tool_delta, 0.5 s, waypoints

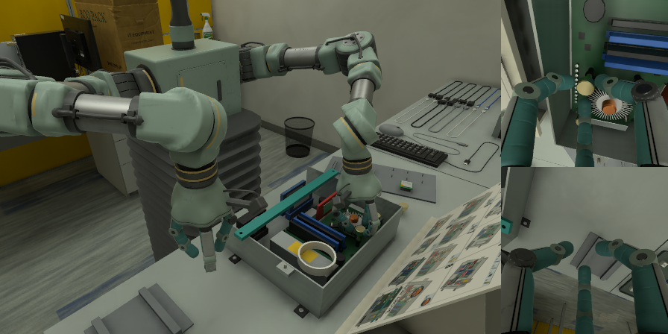R -81 403 398, 0 100 0, -71 0 -70, 32, tips 0 -24 146, 21 12 147, -21 12 147. L 247 514 585, 16 98 -11, -96 18 19, 30, tips 0 23 146, 20 -11 146, -21 -11 147. Base. Camera 587, -1 51 86, 100 2 0

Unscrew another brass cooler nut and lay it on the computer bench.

R500500500500500500501t500500500i499500500m500500500 L500500507476500598501t500500500i501500500m500500500 B500500500
